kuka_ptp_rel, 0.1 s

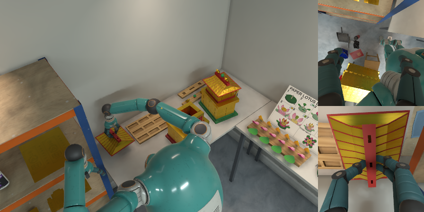R joints 108 20 -97 43 109 -75 -44, 610 -9 878, 2 2 -100, 4 100 2, 17, tips 0 -18 145, 12 17 146, -12 17 146. L joints 75 136 -20 127 -35 104 -56, 199 349 1200, 0 0 -100, 0 -100 0, 126, tips 0 75 145, 12 -74 147, -12 -74 147. Torso joints 456. Base. Camera -486 482 2268, 54 -45 -71, -68 -73 -5

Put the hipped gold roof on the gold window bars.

R: PTP_REL {A1 1.71, A2 3.71, A3 0.47, A4 5.51, A5 -0.16, A6 -0.74, A7 4.41}
R: GRIP(2.8)
L: PTP_REL {A1 0.05, A2 0.01, A3 -0.07, A4 -0.03, A5 -0.03, A6 0.02, A7 -0.05}
